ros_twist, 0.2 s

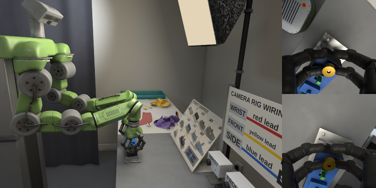R 489 -84 54, 0 0 -100, -92 -39 0, 9, tips 19 -14 128, 18 11 126, -18 18 130, -18 -17 129. L 476 94 54, -1 -1 -100, 83 56 -1, 8, tips 18 13 127, 18 -11 126, -18 -18 129, -18 17 129. Base. Camera 406 -982 604, 13 96 -25, 99 -13 2

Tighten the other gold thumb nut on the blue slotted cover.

right_twist: {linear: {x: -0.037, y: -0.002, z: -0.004}, angular: {x: 0.00, y: 0.00, z: -1.99}}
right_gripper: {position: 0.000}
right_thumb: {thumb_x: 0.000, thumb_y: -0.001, thumb_z: 0.004}
right_index: {index_x: 0.000, index_y: 0.005, index_z: 0.010}
right_middle: {middle_x: 0.000, middle_y: 0.001, middle_z: 0.006}
right_ring: {ring_x: 0.000, ring_y: -0.001, ring_z: 0.001}
left_twist: {linear: {x: 0.031, y: 0.011, z: 0.002}, angular: {x: 0.00, y: -0.01, z: -1.99}}
left_gripper: {position: 0.000}
left_thumb: {thumb_x: 0.000, thumb_y: 0.001, thumb_z: 0.004}
left_index: {index_x: 0.000, index_y: -0.005, index_z: 0.008}
left_middle: {middle_x: 0.000, middle_y: 0.000, middle_z: 0.002}
left_ring: {ring_x: 0.000, ring_y: 0.004, ring_z: 0.003}
cmd_vel: {linear: {x: 0.000, y: 0.000}, angular: {z: 0.00}}
